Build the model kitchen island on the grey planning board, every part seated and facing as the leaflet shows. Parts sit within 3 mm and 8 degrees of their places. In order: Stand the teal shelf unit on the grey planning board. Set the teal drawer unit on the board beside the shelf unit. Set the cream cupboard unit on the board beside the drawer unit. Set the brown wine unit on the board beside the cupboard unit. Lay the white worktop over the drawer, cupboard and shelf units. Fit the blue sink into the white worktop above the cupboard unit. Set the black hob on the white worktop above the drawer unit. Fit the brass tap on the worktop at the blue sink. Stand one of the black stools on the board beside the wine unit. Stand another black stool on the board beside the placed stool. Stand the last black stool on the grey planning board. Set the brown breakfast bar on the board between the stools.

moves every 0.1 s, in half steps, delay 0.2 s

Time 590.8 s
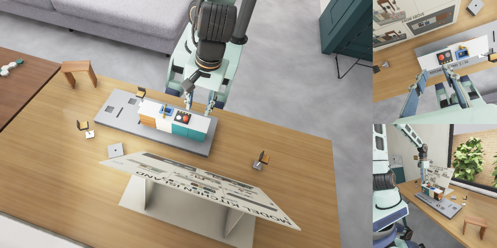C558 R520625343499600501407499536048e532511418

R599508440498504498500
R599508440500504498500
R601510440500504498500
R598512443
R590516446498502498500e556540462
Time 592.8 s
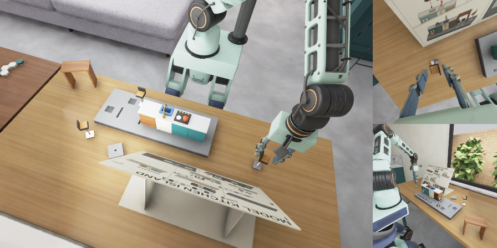C558 R573644312501600500409500542048e567532389

R498504500
hold
R500500500500500500477
hold
hold
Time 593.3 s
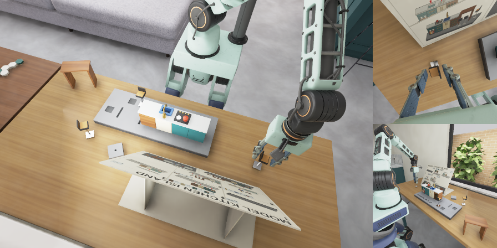C558 R573647312501600500409500542048e567534388

hold
hold
hold
R500500500500502500495
hold
hold
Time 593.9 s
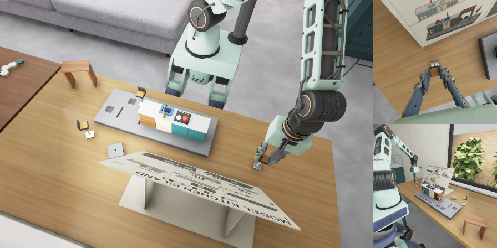C558 R573647312501600500409500542029e567534388

hold
hold
R498484500
R492468501
R470456503
R446454503500502500500e474476517
